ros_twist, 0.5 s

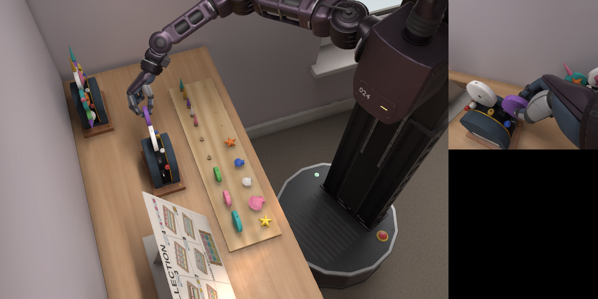R 539 -446 192, 21 60 -77, 94 -35 -1, 7, tips 13 27 104, 20 47 105, 5 47 105, -9 35 47, -18 35 43. Base. Camera 863 303 1215, -34 -42 -84, -77 64 0

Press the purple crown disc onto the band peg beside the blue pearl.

twist: {linear: {x: 0.005, y: 0.007, z: -0.007}, angular: {x: 0.02, y: -0.04, z: 0.00}}
gripper: {position: 0.000}
thumb: {thumb_x: 0.000, thumb_y: 0.000, thumb_z: 0.000}
index: {index_x: 0.000, index_y: 0.000, index_z: 0.000}
middle: {middle_x: 0.000, middle_y: 0.000, middle_z: 0.000}
ring: {ring_x: 0.000, ring_y: 0.000, ring_z: 0.000}
little: {little_x: 0.000, little_y: 0.000, little_z: 0.000}
cmd_vel: {linear: {x: 0.000, y: 0.000}, angular: {z: 0.000}}
